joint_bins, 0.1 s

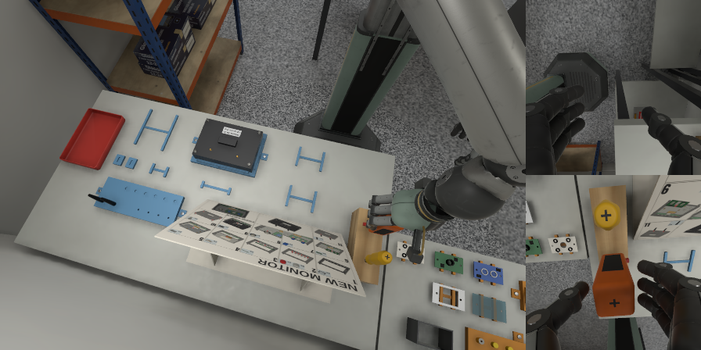R joints 93 -8 -124 55 -62 23 -113, 609 27 207, -1 0 -100, 1 -100 0, 58, tips 0 -39 145, 23 37 147, 0 37 147, -23 37 147. L joints 84 47 -125 126 -59 -25 -23, 330 227 129, -1 0 -100, 99 -11 -1, 69, tips 0 44 145, 23 -43 147, 0 -43 147, -23 -43 147. Torso joints 926. Base. Camera 782 -214 789, -33 -11 -94, -26 97 -2

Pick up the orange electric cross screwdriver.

125 127 126 125 130 128 127 118 128 128 128 128 128 128 128 128 128 128 128 128 128 128 128 128 128 128 128 140 128 128 128 128 128 128 128 128 128 128 128 128 128 128 128 128
